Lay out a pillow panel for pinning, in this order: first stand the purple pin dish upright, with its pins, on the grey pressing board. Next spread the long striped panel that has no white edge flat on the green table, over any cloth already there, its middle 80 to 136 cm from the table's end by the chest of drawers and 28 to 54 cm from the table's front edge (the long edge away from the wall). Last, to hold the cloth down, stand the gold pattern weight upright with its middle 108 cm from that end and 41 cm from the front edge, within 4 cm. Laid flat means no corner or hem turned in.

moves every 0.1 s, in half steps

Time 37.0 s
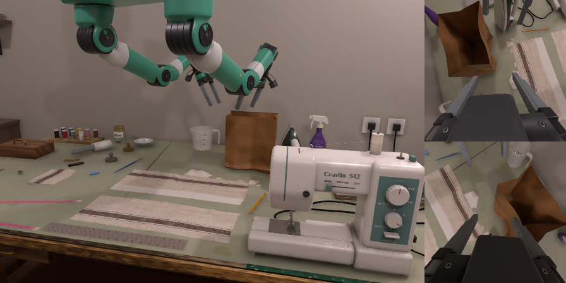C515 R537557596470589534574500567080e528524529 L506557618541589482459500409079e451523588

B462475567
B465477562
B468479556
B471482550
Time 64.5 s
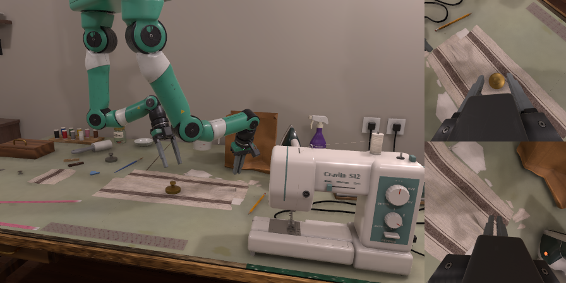C515 R530617559489593536593497536006e485559510 L469605545532587462424500435052e391565578

R496514495501544502500 L501538502
R494514495501544504504 L501538502
R494514493499544504504 L501538502
R494516493499544502503 L498540501
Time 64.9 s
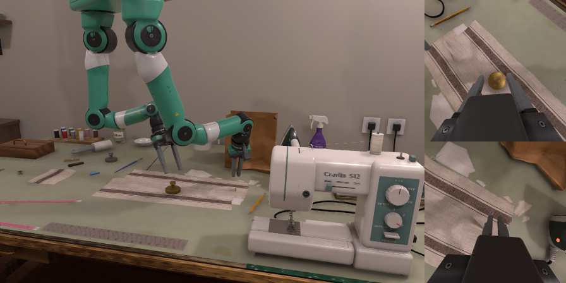C515 R529619558496593537599499512010e479561507 L469611545532587462424500435052e390565578

R495522489499542502497 L498540501
R494528485501536502500 L499538502
R494536479501526502500 L501532502
R495538476 L501524502
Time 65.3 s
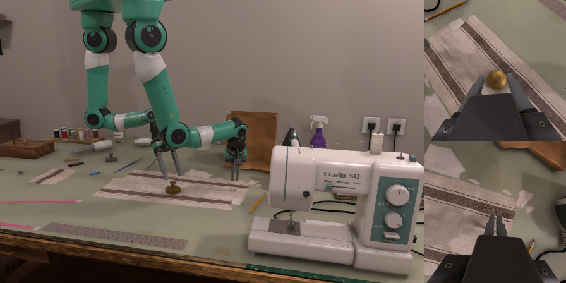C515 R528623556502593538600500494005e474563505 L469617546532587462424500435052e389564578

R496530480 L500516500
hold
R499508496
hold
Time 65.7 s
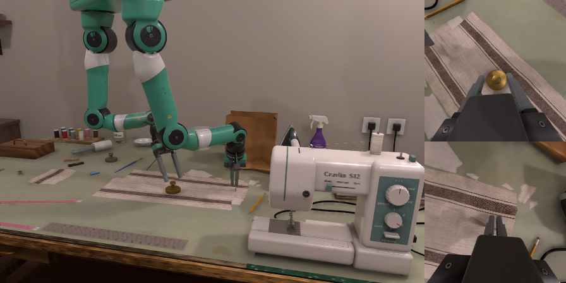C515 R528627554503593537600500492005e473563504 L469619546533587462424500435052e389564578

hold
R500500500
R499500496 L500506500
R500504492 L500516500
R498506486 L500526500500500500494
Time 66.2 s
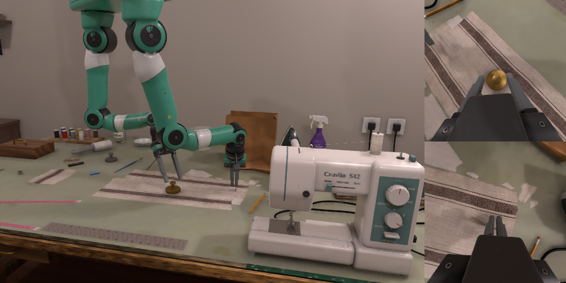C515 R528627553503593537600500492005e473563504 L469620546533587462424500435052e389564578

R497506482 L500530500
R494504479 L500528500500500500484
R494502479 L500522500
R493502477 L500514500500500500464
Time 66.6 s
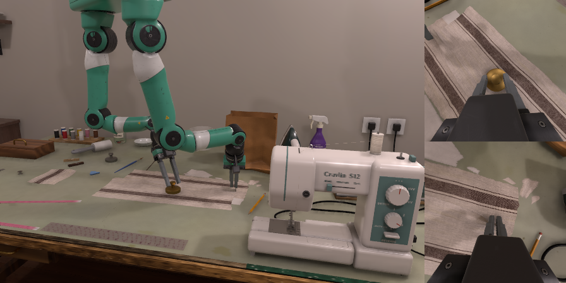C515 R527628550503593537600500492005e471563502 L469624546532587462424500435029e389564578

R495504476 L500508500
R496508480
R497512484
R499514488
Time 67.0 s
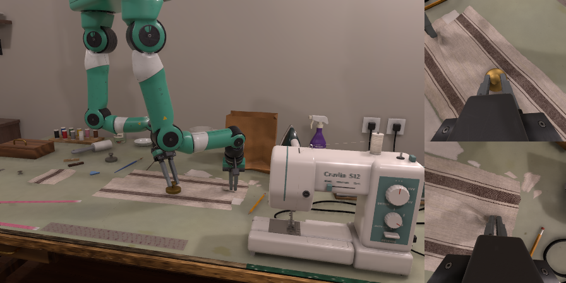C515 R526629547503593537600500492005e470564501 L469625545533586462424500435023e389564578

R498514492
R499510496
R500508500500500500497 L501502502
R501504504 L499500502
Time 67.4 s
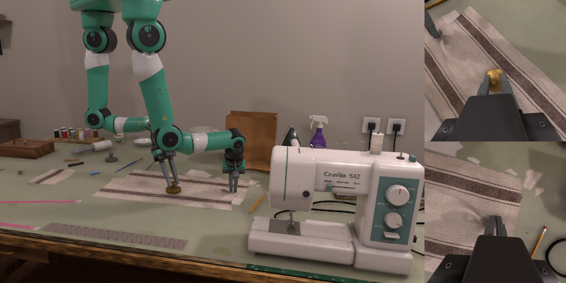C515 R526631546503593538600500492005e469564501 L469625545533586461424500435023e389564578

R501504510 L499494502
R503504516500500500507 L499486502
R502504522 L501476502
R503504524 L500464500
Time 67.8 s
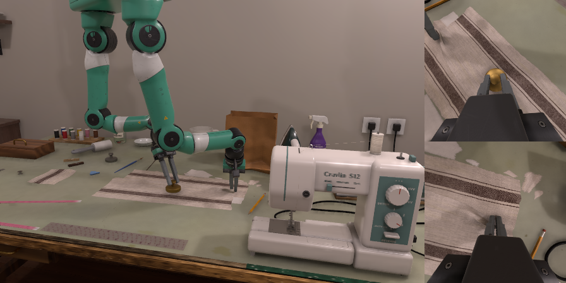C515 R527631548503593538600500492004e470564501 L469623546532587462424500435023e389565578

R503504524 L500458500
R503504524 L500456500
R505504524 L500462500
R504504520 L500472500
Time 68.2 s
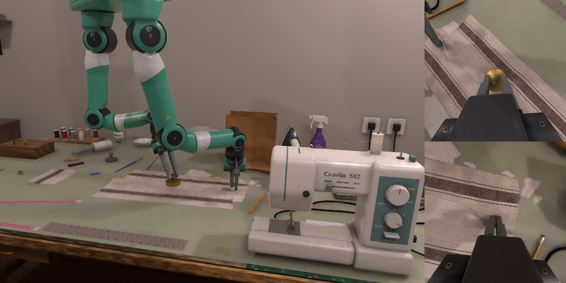C515 R527631552503593537600500492004e472563503 L469616546532587462424500435023e389564578

R503504516 L500484500
R501500510
R500494506
R499484504
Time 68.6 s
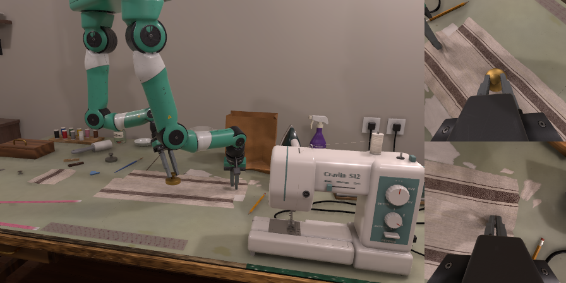C515 R528630553503593538600500492004e473563504 L469615546532587462424500435023e389565578

R501470504
R501456504
R501442504
R502436506
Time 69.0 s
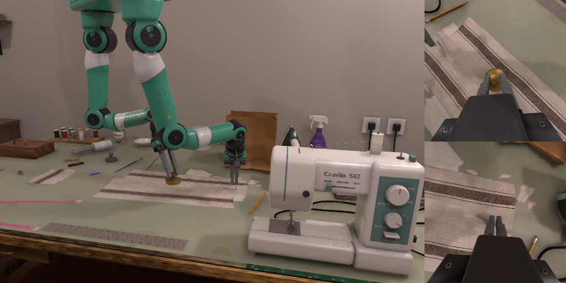C515 R528623554503593538600500492004e473563504 L469615546532587462424500435023e389565578

R502436506
R502448506
R501468504
hold
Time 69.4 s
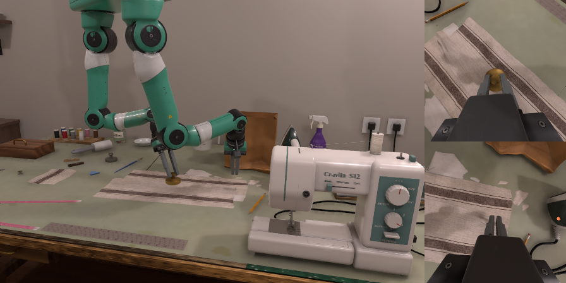C515 R528615554503593537600500492004e473563504 L469615546532587462424500435023e389565578

hold
hold
hold
R499502498500490500505
R497506497500478500510
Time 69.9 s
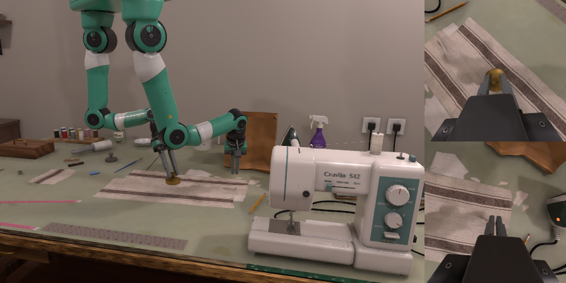C515 R528615554502593538600500494011e474563504 L469615546532587462424500435023e389565578

R497508497500466500500
R494510495500458500507
R494510495500454500500
R494512493500452500503
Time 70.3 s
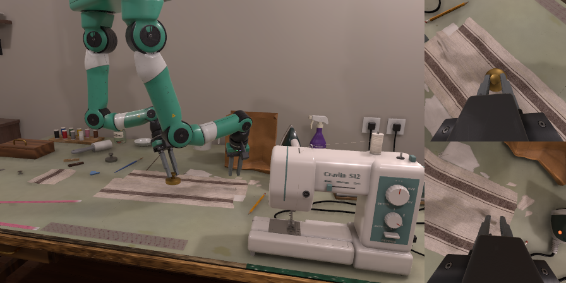C515 R527617554493593537599500517024e477562505 L469615545532587462424500435023e389564578

R494510493500452500500
R494512493500452500500
R494510493500454500500
R494512493500454500500
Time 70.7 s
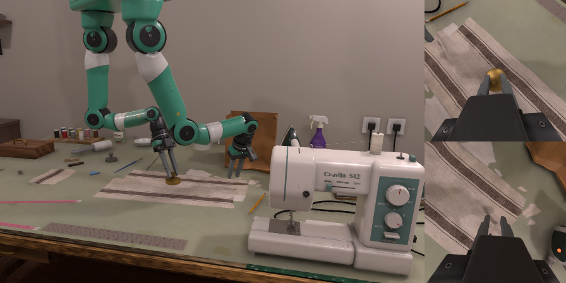C515 R526618553484593534591500542024e481560507 L469615546532587462424500435023e389564578

R496510493499454498500
R493512492499452498500
R495510491500452500500
R493512492500452500500
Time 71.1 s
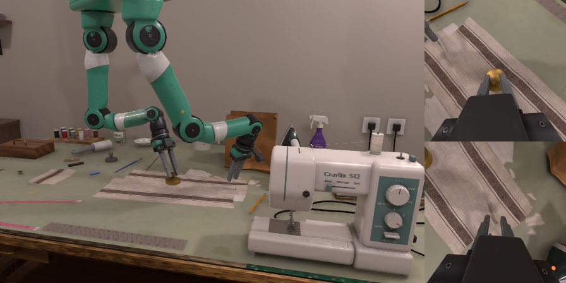C515 R525620552477593530578500562024e486558509 L469615546532587462424500435023e389565578

R496510493500454500500
R496510493500456500500
R496512493498460501500
R498516492498466501500
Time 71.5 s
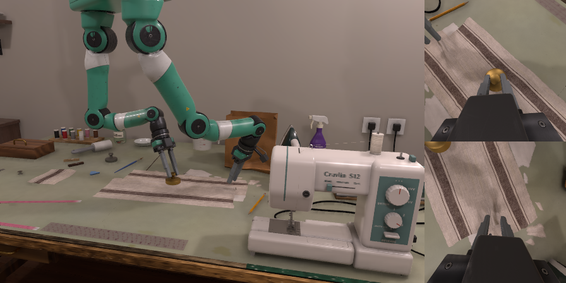C515 R524622550469593522558500581024e490556511 L469615545532587462424500435023e389564578

R498530494500476500500
R499542496500486500500
R499544498
R500538500499498498500
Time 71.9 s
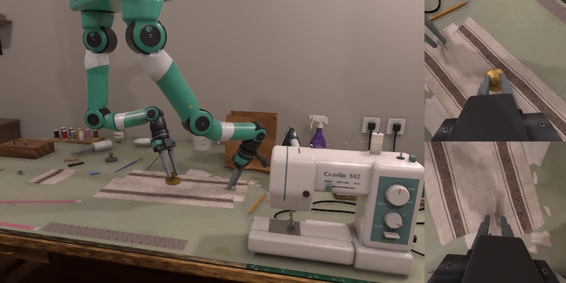C515 R524628550467592519551500586024e493554513 L469615545532587462424500435023e389565578

R500526500
R500516500499500498504
R501508502
R501504504500500500509
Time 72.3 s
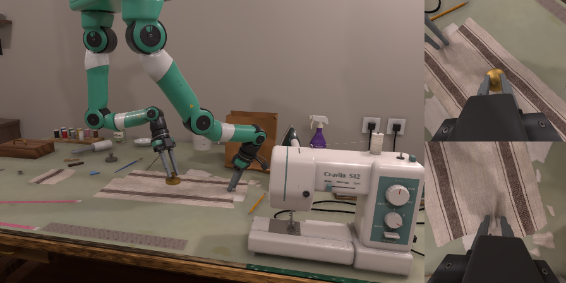C515 R524631550468593519551500586025e494553513 L469615545532587462424500435023e389564578

R500504506
R499504504500500500506
R498504507
R498504507500500500506
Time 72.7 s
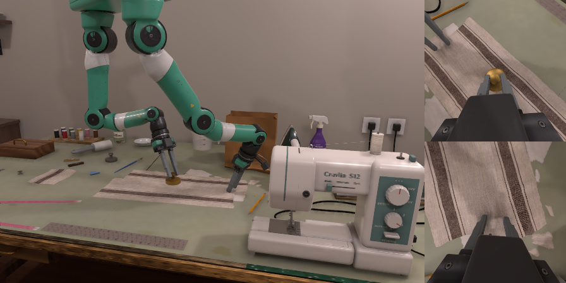C515 R524631550468593519551500586044e494553514 L469615545532587462424500435023e389564578

R498504509
R498504509
hold
hold
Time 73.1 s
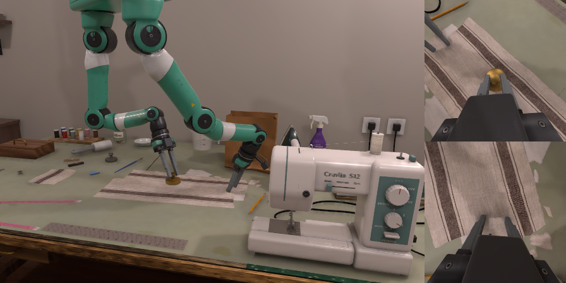C515 R524631551468593519550500586044e495553515 L469615545532587462424500435023e389564578

hold
R497502503
R497496503
R497488503
R498472501
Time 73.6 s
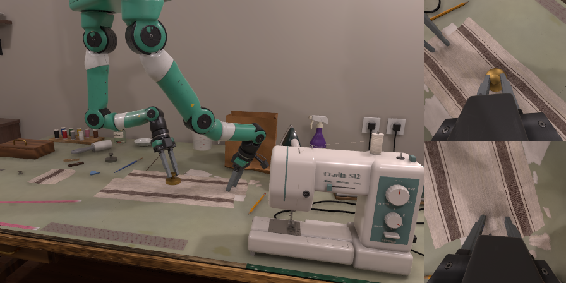C515 R524630552468593519551500586044e494553515 L469615546532587462424500435023e389565578

R500456500
R502440499
R500432500
R500432500
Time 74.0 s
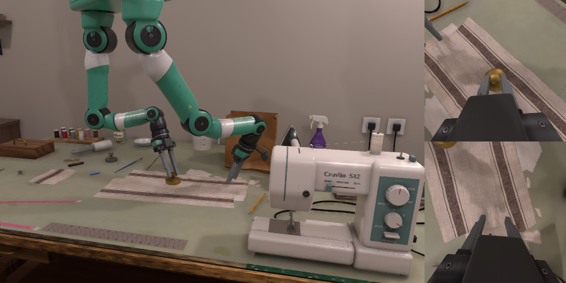C515 R524620552468593519551500586044e492554514 L469615546532587462424500435023e389565578

R500440500
R500458500
hold
hold
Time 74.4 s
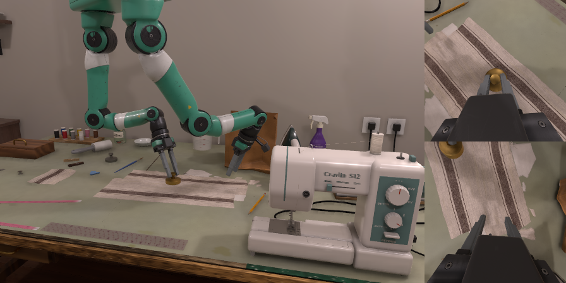C515 R524614552468593519551500586044e492555513 L469615546532587462424500435023e389565578

hold
hold
L500514500
L500528500
L500542500
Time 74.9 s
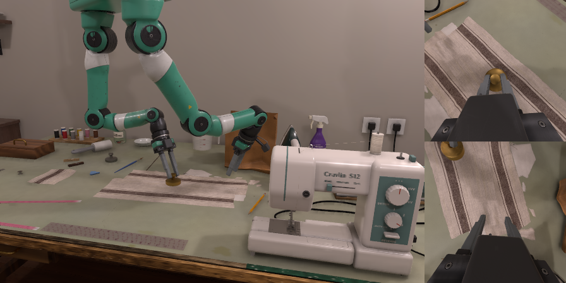C515 R524614552468593519551500586044e492555513 L469617545532587462424500435023e389564578

L500542500
L501538502
L501530502
L499518502
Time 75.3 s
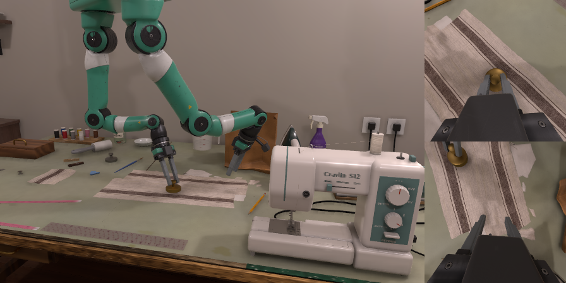C515 R524614552468593519551500586044e492555513 L469624545532587462424500435023e389565578

hold
hold
hold
L500504500501500502532
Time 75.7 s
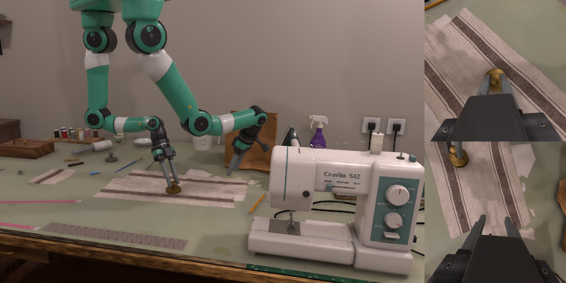C515 R524614552468593519551500586044e492554513 L469625546533586462424500435023e389564578

hold
hold
hold
hold
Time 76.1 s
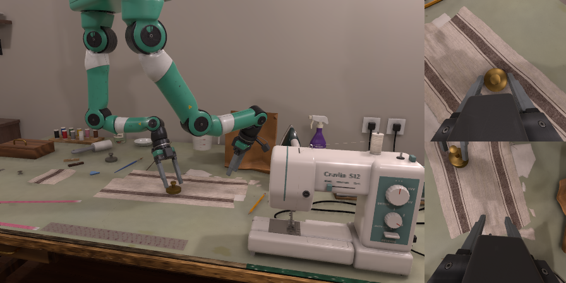C515 R524614552468593519551500586044e492555513 L469625546532587462424499435055e390565578

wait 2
L500498500
hold
L500496500
L498494501
L498478501
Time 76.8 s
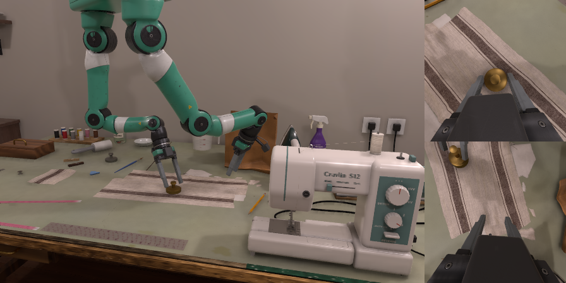C515 R524614552468593519551500586044e492554513 L469624546532587462424499435055e390565578

L500458500
L500430500
L502408499
L500394500
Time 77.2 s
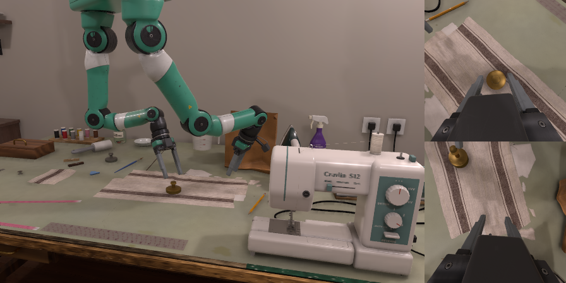C515 R524614552468593519551500586044e492554513 L469613546532587462424500435055e389565578

L500390500
L500400500500500500500
L500416500
L499444498
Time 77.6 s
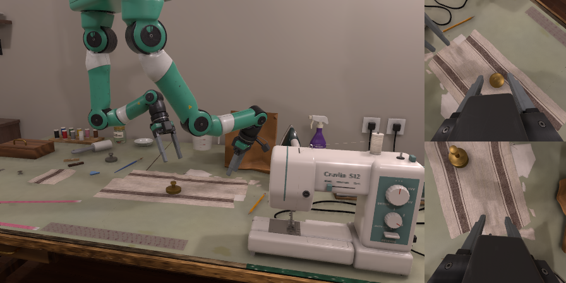C515 R524614552468593519551500586044e492554513 L469597546532587462424500435055e393565577

hold
hold
hold
hold
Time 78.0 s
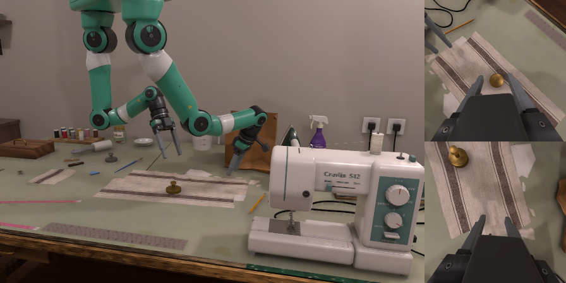C515 R524614552468593519551500586044e492554513 L468595546532587462424500435055e395565577

hold
hold
hold
hold
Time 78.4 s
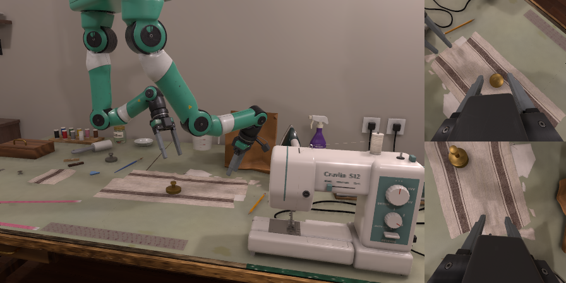C515 R524614552468593519551500586044e492554513 L468595546532587462424500435055e395565577

hold
hold
hold
hold
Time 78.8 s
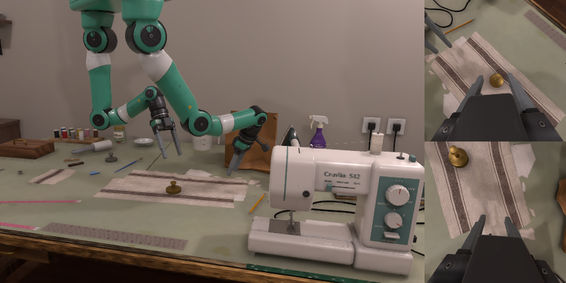C515 R524614552468593519551500586044e492555513 L468595546532587462424500435055e395565577

done
